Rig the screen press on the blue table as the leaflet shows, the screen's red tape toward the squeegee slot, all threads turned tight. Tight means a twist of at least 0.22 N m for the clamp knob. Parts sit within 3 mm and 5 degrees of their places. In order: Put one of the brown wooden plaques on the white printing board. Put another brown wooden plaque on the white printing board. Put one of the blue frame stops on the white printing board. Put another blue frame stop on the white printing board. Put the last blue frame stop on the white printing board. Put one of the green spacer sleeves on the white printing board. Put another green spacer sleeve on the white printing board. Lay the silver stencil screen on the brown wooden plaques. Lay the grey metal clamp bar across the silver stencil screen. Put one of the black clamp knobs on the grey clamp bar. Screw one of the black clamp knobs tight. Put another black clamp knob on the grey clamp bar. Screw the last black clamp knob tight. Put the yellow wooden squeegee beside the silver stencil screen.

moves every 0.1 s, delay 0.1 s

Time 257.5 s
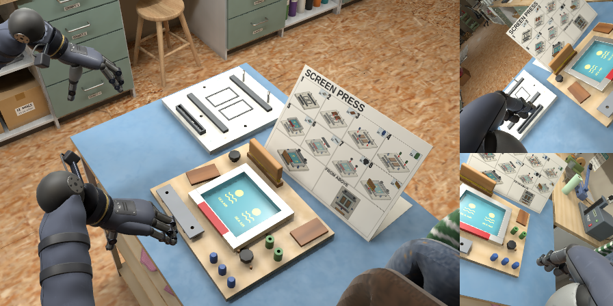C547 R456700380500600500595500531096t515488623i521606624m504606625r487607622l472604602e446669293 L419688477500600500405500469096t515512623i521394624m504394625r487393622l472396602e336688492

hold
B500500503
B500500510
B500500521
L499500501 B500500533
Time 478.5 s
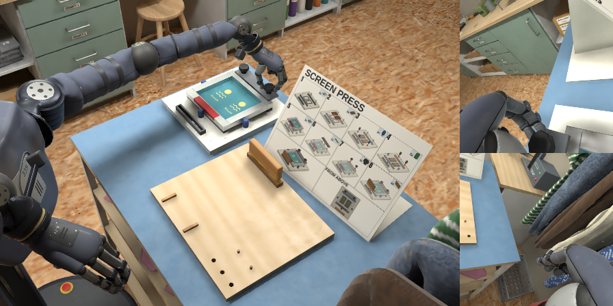C547 R441685354500600500599500484096t515488623i521606624m504606625r487607622l472604602e395668286 L534747557500600500403500522029t515476624i524432625m506432625r490460562l479460556e440703532

L500499499500500500500
Lt501487497i499506498m500505498l500500499
L500499499500498500500t500496499i500502499m500502499r500500501
L500499499500495500500t500501500i500499500m500499500l500500501
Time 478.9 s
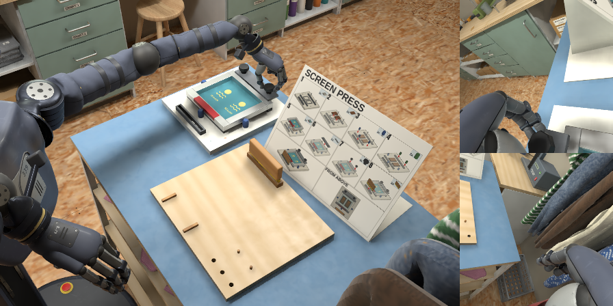C547 R440684354500600500599500484096t515488623i521606624m504606625r487607622l472604602e395668286 L534747557500600500403500522029t515476624i523432625m507432625r490460559l479460554e440703532

L499499500500488500500t500502500i500498500m500498500
L499500500500480500500t501503500i500496500m500496500
L499500500500471500500t501503500i500495500m500496500
L500500500500465500500e487494510
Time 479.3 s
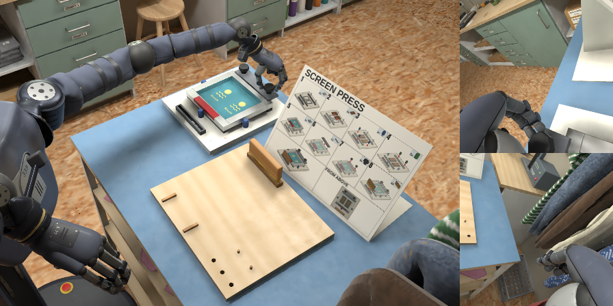C547 R440685354500600500599500484096t515488623i521606624m504606625r487607622l472604602e395668286 L534747556500600500400500505034t514478624i524430625m507430625r490460561l479460555e435703536

L500500500500460500500m500497500r500500502l500500502
L500500500500457500500r500499503l500500503
L500500499500456500500r500499503l500500504
L501500499500456500500r500500503l501501502
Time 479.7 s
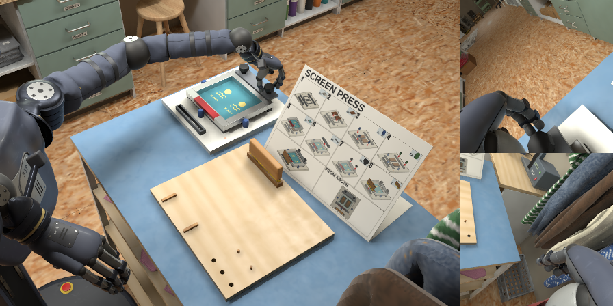C547 R440685354500600500599500484096t515488623i521606624m504606625r487607622l472604602e395668286 L534747556500600500418500443040t515481624i524426625m507426625r490460563l478461557e434702537

L501499500500469500500l500500502
L500500500500486500500r500500502
Ll500500501
L499500500
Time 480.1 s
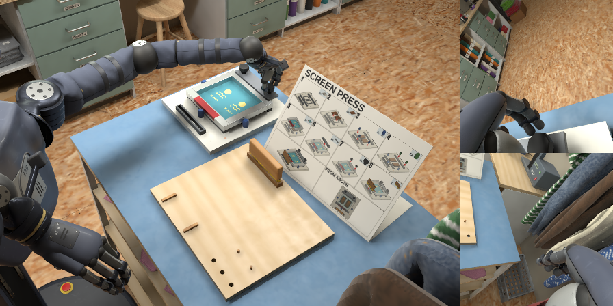C547 R441685354500600500599500484096t515488623i521606624m504606625r487607622l472604602e395668286 L534747556500600500444500417040t515481624i524426625m507426625r491460565l479461559e439702533

hold
hold
L500500499500501500500t500494500i500505500m500506500
L500500500500503500500t500495500m500505500
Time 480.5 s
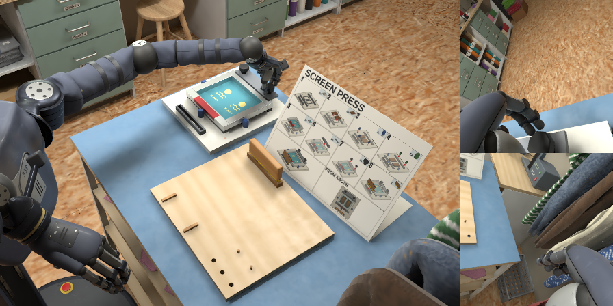C547 R440685354500600500599500484096t515488623i521606624m504606625r487607622l472604602e395668286 L534747556500600500444500417040t515481624i524426625m507426625r490459566l479461560e439702533

L500500501500507500500t500495500i500502500m500502500r500500499l500500499
L499500500500512500500t500501500i500502500m500503500r499500500l501500500
L499500500500527500500i500504500m499500500
L500500501500540500500r500500501
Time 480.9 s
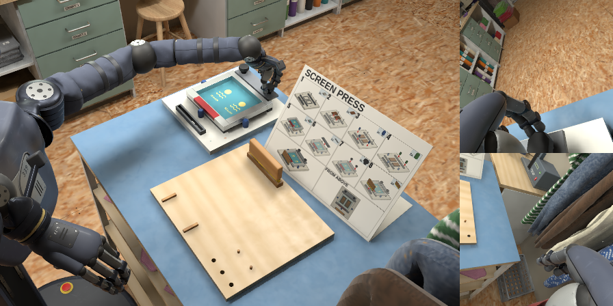C547 R440685354500600500599500484096t515488623i521606624m504606625r487607622l472604602e395668286 L534747556500600500432500427032t515477624i524430625m507430625r490460565l479461559e435702536

L500499500500544500500t500497500i500501500m500501500
L499499500500542500500t500490498i499503499m500505499r500500498l500500498
L500500499500540499500t501483496i499506498m500508497r500500497
L500500500499539499500t501483496i499508498m500508497l500500497
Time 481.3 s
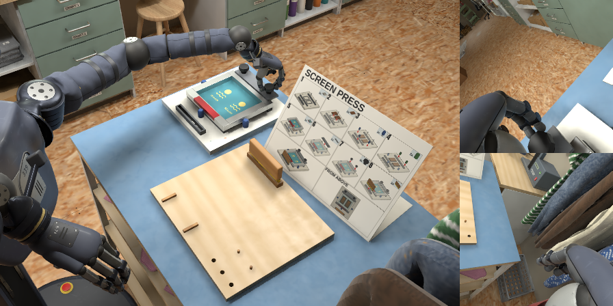C547 R440684354500600500599500484096t515488623i521606624m504606625r487607622l472604602e395668286 L534747557499600500402499481030t516476624i524431625m506431625r490460565l479461559e433703538

L500499500499536500500i499509498r500500497l501500497
L501499499500523500500t500484496m500508498r500500497
Ll501499498
Lm500507498r500500497l500500498
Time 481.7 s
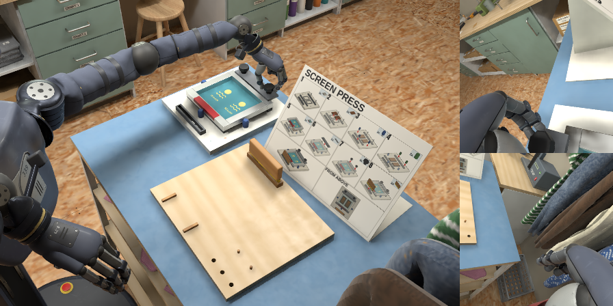C547 R441685354500600500599500484096t515488623i521606624m504606625r487607622l472604602e395668286 L534747557499600500403500522028t516475624i523432625m506432625r490460561l479461555e440703532

Lt499486497i499507498m500506498l500500498
Lt499492498i500504499m500504499
L500500499500498499500t500497500i500501500m500501500r500500501l500500501
L500500499500495499500t501500500i500499500m500499500
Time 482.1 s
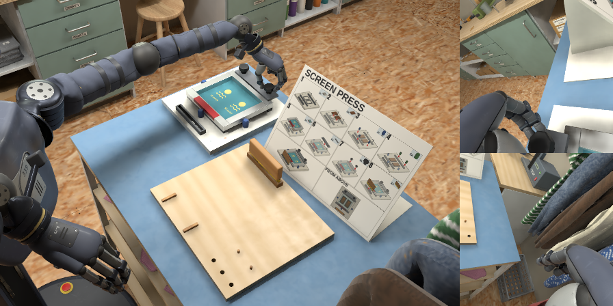C547 R440684354500600500599500484096t515488623i521606624m504606625r487607622l472604602e395668286 L534747556500600500402500522029t515476624i524432625m506432625r490460559l479461553e439703533

L500500500500488500500t501501500i500497500m500498500e488498510
L500500500500480500500t501502500i500496500m500497500
L499500500500471500500t501503500i500496500m500496500
L499500500500465500500
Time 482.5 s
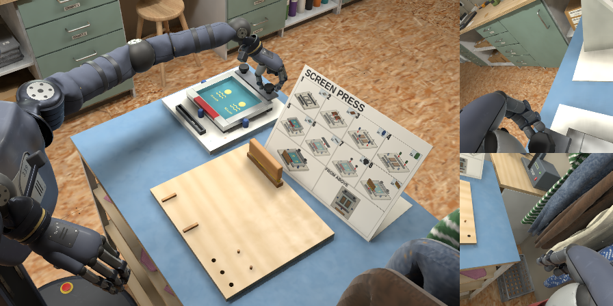C547 R440685354500600500599500484096t515488623i521606624m504606625r487607622l472604602e395668286 L534747556500600500400500505034t515478624i524429625m506430625r490460561l479461555e435702536

L500500500500460500500m500497500r500500502l501500502
L501500500500457500500i500499500r500500503l500500502
L501500500500456500500t499501500r500499503
L500500500500456500500r500500502l500500502
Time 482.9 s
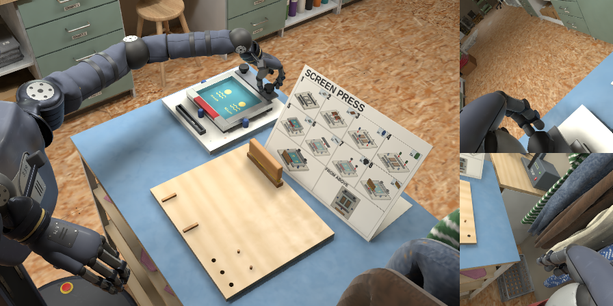C547 R440685354500600500599500484096t515488623i521606624m504606625r487607622l472604602e395668286 L534747556500600500418500443039t516480624i524426625m506426625r490460563l479461556e434702537

L500499499500468500500r500500502
Ll500500502
Lr500500502l500500502
L499500501
